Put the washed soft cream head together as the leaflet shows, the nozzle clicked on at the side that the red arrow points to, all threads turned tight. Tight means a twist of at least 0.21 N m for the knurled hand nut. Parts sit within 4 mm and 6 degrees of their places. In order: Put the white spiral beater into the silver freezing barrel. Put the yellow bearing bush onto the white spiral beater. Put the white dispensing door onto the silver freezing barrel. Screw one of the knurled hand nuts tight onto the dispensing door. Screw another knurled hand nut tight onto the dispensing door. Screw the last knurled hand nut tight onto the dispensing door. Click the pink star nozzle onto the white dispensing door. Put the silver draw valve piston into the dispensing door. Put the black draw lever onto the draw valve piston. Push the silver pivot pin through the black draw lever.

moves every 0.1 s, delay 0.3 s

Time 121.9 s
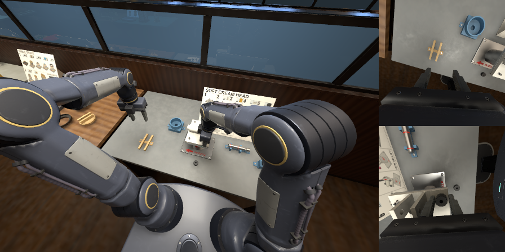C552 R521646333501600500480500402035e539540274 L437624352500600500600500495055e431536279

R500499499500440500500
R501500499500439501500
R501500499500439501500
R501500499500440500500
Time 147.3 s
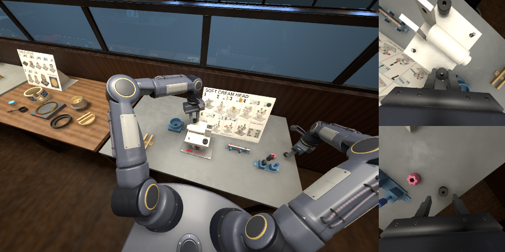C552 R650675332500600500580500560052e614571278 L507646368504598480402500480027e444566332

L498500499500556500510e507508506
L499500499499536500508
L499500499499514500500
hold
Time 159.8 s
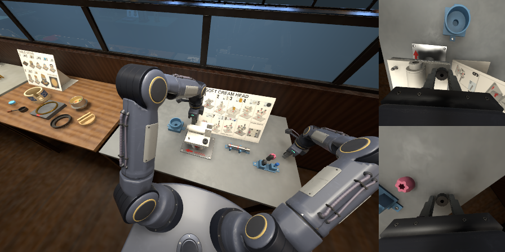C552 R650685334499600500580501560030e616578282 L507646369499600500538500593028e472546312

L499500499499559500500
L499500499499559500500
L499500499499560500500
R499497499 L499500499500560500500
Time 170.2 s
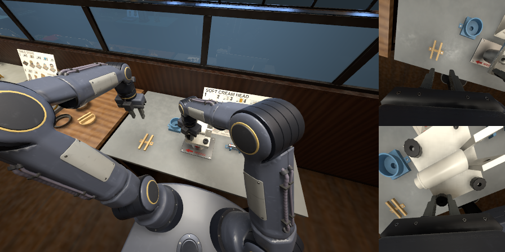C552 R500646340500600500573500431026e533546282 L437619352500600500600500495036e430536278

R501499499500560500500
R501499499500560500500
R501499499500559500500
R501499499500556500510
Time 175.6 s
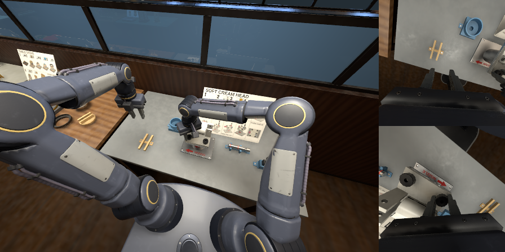C552 R499647340500600500401500483028e563561302 L437619352500600500600500495036e430536278

R501500499500561500500
R501500499500560500500
R501500499500561500500
R502500499500560499500
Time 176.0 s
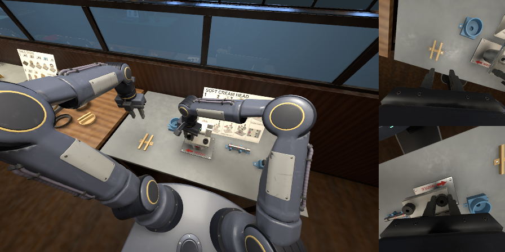C552 R499647340500600500417500556028e559557299 L437619352500600500600500495036e430536278

R502500499500560499500
R502500499500561499500
R502500499500560499500
R502500499500560499500
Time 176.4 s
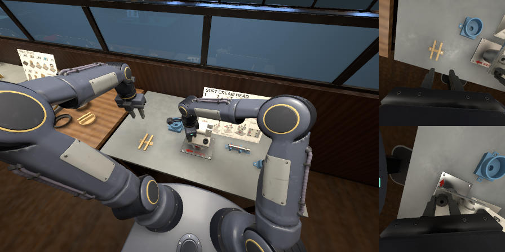C552 R499647340499600500490500600028e553553295 L437619352500600500600500495036e430536278

R502500498500561500500
R502500498500560500500
R502500498499560500500
R501500498499560500500
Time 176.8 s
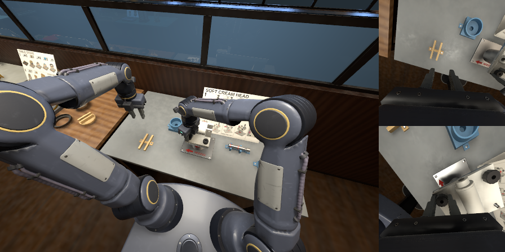C552 R499647340500600500571500571028e547549290 L437619352500600500600500495036e430536278

R501500498499560500500
R501500498500559500500
R501500498500559499500
R501500498500560500500
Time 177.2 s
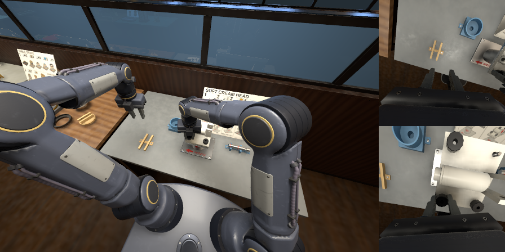C552 R500647340500600500599500490028e539547285 L437619352500600500600500495036e430536277

R501499498500560500500
R501499498500560500500
R501499499500559500500
R501499499500560500500
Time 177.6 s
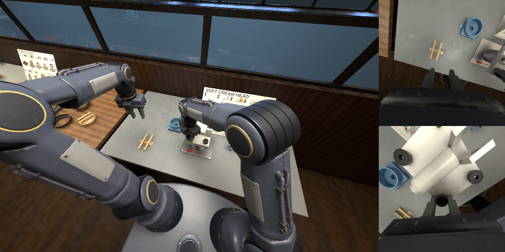C552 R500647340500600500555500417028e531547281 L437619352500600500600500495036e430536277

R501499499500560500500
R501499499500559500500
R501499499500555500510
R501499499500536500507
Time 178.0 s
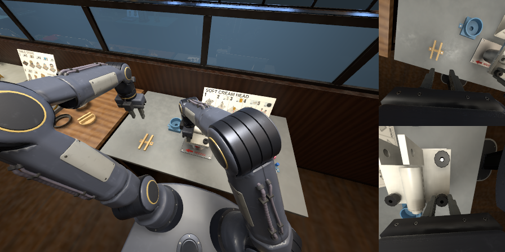C552 R500647340500600500471500404028e523547276 L437619352500600500600500495036e430536277

R501499499500513500500
hold
R500500499500496500500
R500500499500476499500
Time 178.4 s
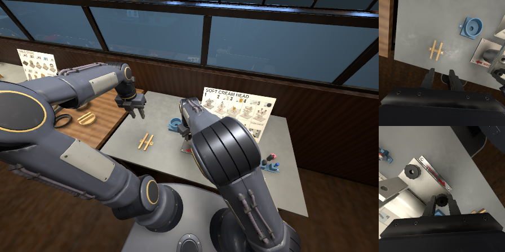C552 R500647340500600500420500440036e515550273 L437619352500600500600500495036e430536278

R501499499500454500500
R501499499500442500500
R501499499500440500500
R500500498500441500500
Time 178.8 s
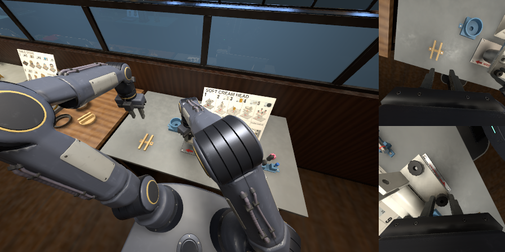C552 R500647340501600500435500424035e516549273 L437619352500600500600500495036e430536278

R500499498500440500500
R501499499500440500500
R501499499500441500500
R501500499500439500500
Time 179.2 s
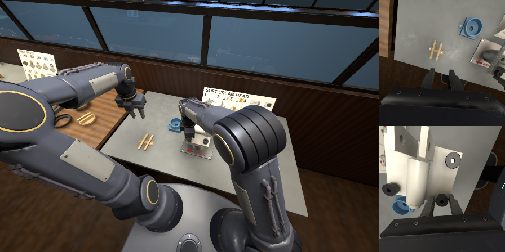C552 R500647340500600500517500401035e525547278 L437619352500600500600500495036e430536277

R500500499500441500500
R500499499500441500500
R501499499499441500500
R501499498499439500500
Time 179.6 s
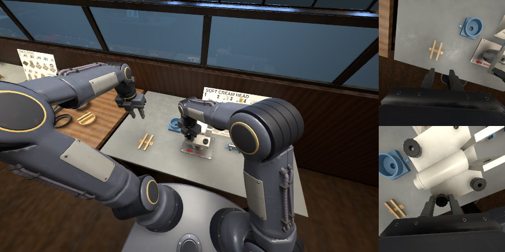C552 R500647340500600500586500450035e533547282 L437619352500600500600500495036e430536277

R501499499500441500500
R501499498500440500500
R501500498500440500500
R500500499500440501500
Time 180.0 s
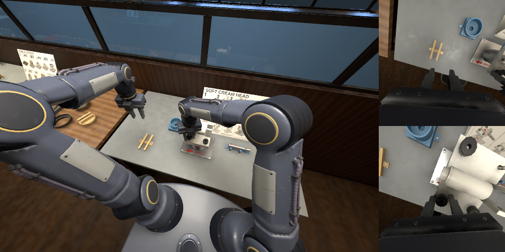C552 R500647340500600500595500533035e541548287 L437619352500600500600500495036e430536277

R500500499500441500500
R501499499500441500500
R500499498500440500500
R501499499500440500500
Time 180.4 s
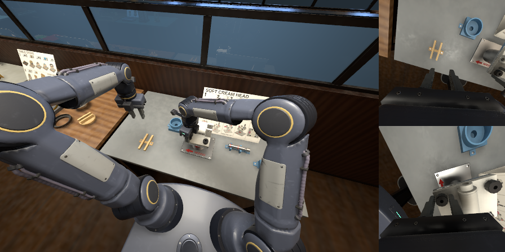C552 R500647340500600500536500593035e549550291 L437619352500600500600500495036e430536277

R501500499500440500500
R501500499500440500500
R500500498500440501500
R500499498500440500500
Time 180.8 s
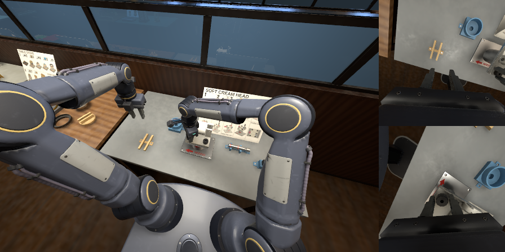C552 R500647340500600500452500588035e555554296 L437619352500600500600500495036e430536277

R501499499500440500500
R501499499500442500500
R501500499500441501500
R500500498500441500500
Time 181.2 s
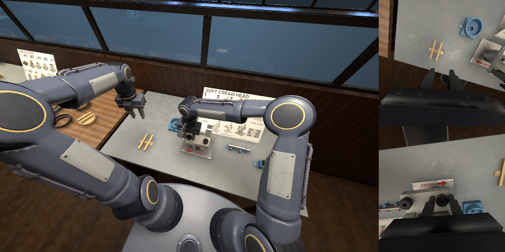C552 R499647340500600500402501519035e560559300 L437619352500600500600500495036e430536277

R500499499500444500481
R500499499500464500500
R501500499500487500500
hold
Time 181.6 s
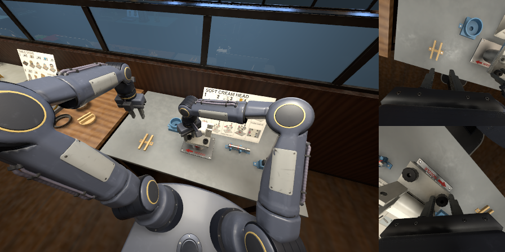C552 R499647340501600500422500438035e565564304 L437619352500600500600500495036e430536277

hold
hold
R501500499500524500500
R501500499500548500500
R501500499500559500500
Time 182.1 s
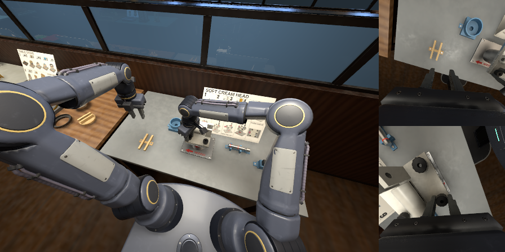C552 R499647340500600500437500423028e566566305 L437619352500600500600500495036e430536277

R501500499500559500500
R501500499500560500500
R501500499500559500500e491490492
R501500499500559500500
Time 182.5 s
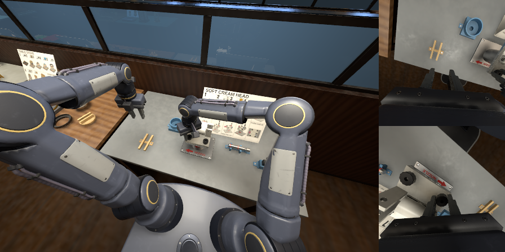C552 R499647340500600500405500468028e563562303 L437619352500600500600500495036e430536277

R501500499500560499500
R501500499500560499500
R501500499500559499500
R501500499500559499500
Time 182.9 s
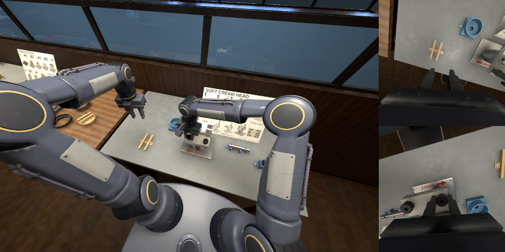C552 R499647340500600500414500551028e559557299 L437619352500600500600500495036e430536278

R501500499500559499500
R501499499500559500500
R501499499500559500500
R501499499500560499500
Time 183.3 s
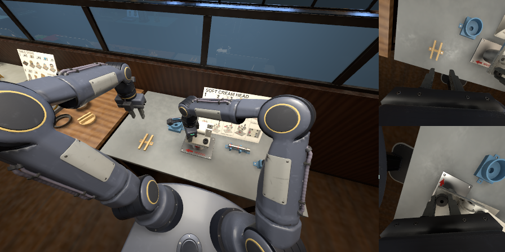C552 R499647340500600500485500599028e553553295 L437619352500600500600500495036e430536278

R501499499500559500500
R501499499500559500500
R501499499500559500500
R501499499500560500500
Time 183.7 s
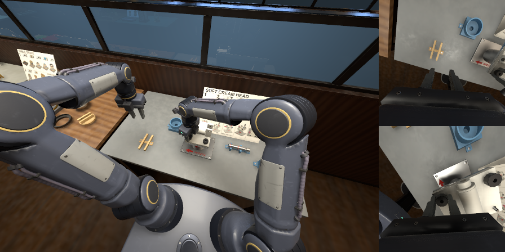C552 R499647340500600500573500568028e545549289 L437619352500600500600500495036e430536277

R501499499500559500500
R501499499500560500500
R501499499500559500500
R501499499500560500500
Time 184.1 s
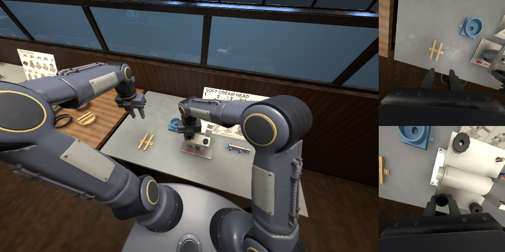C552 R500647340500600500600500499028e540547286 L437619352500600500600500495036e430536277

R501499499500560500500
R501499499500560499500
R501499499500559499500
R501499499500559500500
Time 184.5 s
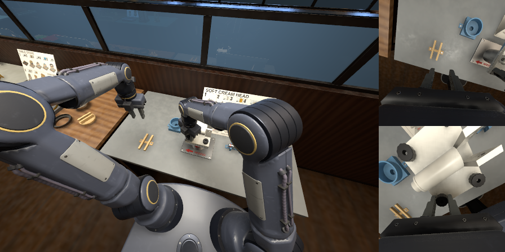C552 R500647340500600500564500423028e532547281 L437619352500600500600500495036e430536278

R501499499500559500500
R501499499500559500500
R501499499500555500500
R501499499500536500500
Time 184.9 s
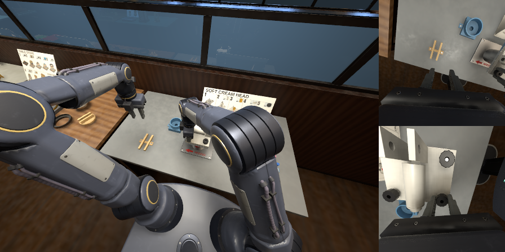C552 R500647340500600500482500402028e523548277 L437619352500600500600500495036e430536278

R501499499500515500500
hold
hold
R501500499500514500500
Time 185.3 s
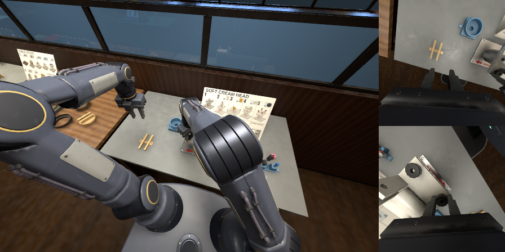C552 R500647340500600500421500439027e516550273 L437619352500600500600500495036e430536278

R501500499500527500500e482508493
R501499499500522499500
hold
hold
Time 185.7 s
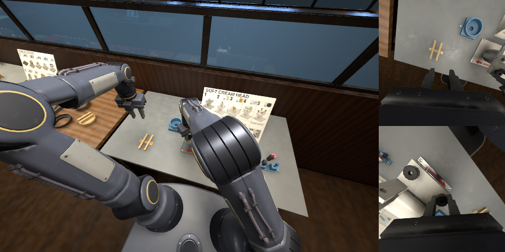C552 R500647340500600500416500446026e515550273 L437619352500600500600500495036e430536278

hold
R501499500501501500510
hold
hold
